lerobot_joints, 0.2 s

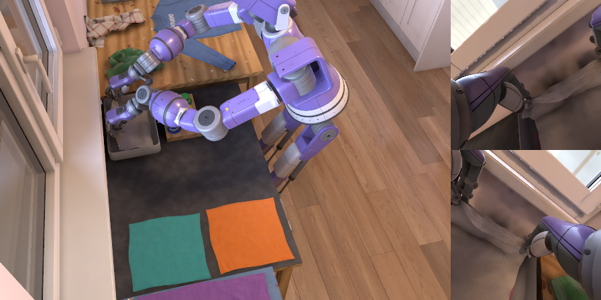R joints 77 41 -68 84 22 -49 59, 654 -203 75, 25 0 -97, 97 -2 25, 0, tips 11 53 121, 20 43 123, 3 65 124, -13 52 122. L joints 88 8 -80 64 18 -59 70, 676 -25 90, 24 0 -97, -97 1 -24, 0, tips 16 -36 125, 21 -49 125, 4 -44 124, -12 -47 122. Torso joints 454. Base. Camera 519 1186 1392, -14 -61 -78, -97 23 -1
{"right_j1.pos": 76.5, "right_j2.pos": 40.9, "right_j3.pos": -67.6, "right_j4.pos": 84.4, "right_j5.pos": 21.5, "right_j6.pos": -48.9, "right_j7.pos": 58.5, "right_grip.pos": 0, "right_thumb_x.pos": 11.2, "right_thumb_y.pos": 52.7, "right_thumb_z.pos": 121.2, "right_index_x.pos": 20.4, "right_index_y.pos": 42.7, "right_index_z.pos": 122.6, "right_middle_x.pos": 3.2, "right_middle_y.pos": 64.6, "right_middle_z.pos": 124.3, "right_ring_x.pos": -12.5, "right_ring_y.pos": 52.3, "right_ring_z.pos": 121.8, "left_j1.pos": 87.9, "left_j2.pos": 8.4, "left_j3.pos": -79.8, "left_j4.pos": 64.4, "left_j5.pos": 17.7, "left_j6.pos": -59.2, "left_j7.pos": 69.9, "left_grip.pos": 0, "left_thumb_x.pos": 16.3, "left_thumb_y.pos": -35.9, "left_thumb_z.pos": 125.0, "left_index_x.pos": 21.5, "left_index_y.pos": -48.8, "left_index_z.pos": 125.1, "left_middle_x.pos": 3.8, "left_middle_y.pos": -44.4, "left_middle_z.pos": 124.1, "left_ring_x.pos": -12.2, "left_ring_y.pos": -47.1, "left_ring_z.pos": 121.6, "t1.pos": 453.8, "forward.pos": 0.0, "left.pos": 0.0, "turn_left.pos": 0.0}

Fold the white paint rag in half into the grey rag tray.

{"right_j1.pos": 76.5, "right_j2.pos": 41.0, "right_j3.pos": -67.6, "right_j4.pos": 84.6, "right_j5.pos": 22.1, "right_j6.pos": -49.2, "right_j7.pos": 58.3, "right_grip.pos": 0, "right_thumb_x.pos": 20.8, "right_thumb_y.pos": 86.4, "right_thumb_z.pos": 98.3, "right_index_x.pos": 18.3, "right_index_y.pos": 24.3, "right_index_z.pos": 111.5, "right_middle_x.pos": 4.4, "right_middle_y.pos": 53.0, "right_middle_z.pos": 120.3, "right_ring_x.pos": -12.4, "right_ring_y.pos": 51.9, "right_ring_z.pos": 121.6, "left_j1.pos": 87.8, "left_j2.pos": 8.4, "left_j3.pos": -79.7, "left_j4.pos": 64.6, "left_j5.pos": 18.0, "left_j6.pos": -59.7, "left_j7.pos": 69.7, "left_grip.pos": 0, "left_thumb_x.pos": 21.8, "left_thumb_y.pos": -80.8, "left_thumb_z.pos": 98.6, "left_index_x.pos": 17.7, "left_index_y.pos": -23.5, "left_index_z.pos": 110.9, "left_middle_x.pos": 5.8, "left_middle_y.pos": -34.4, "left_middle_z.pos": 117.4, "left_ring_x.pos": -12.2, "left_ring_y.pos": -47.1, "left_ring_z.pos": 121.6, "t1.pos": 453.8, "forward.pos": -0.1, "left.pos": 0.0, "turn_left.pos": 0.0}
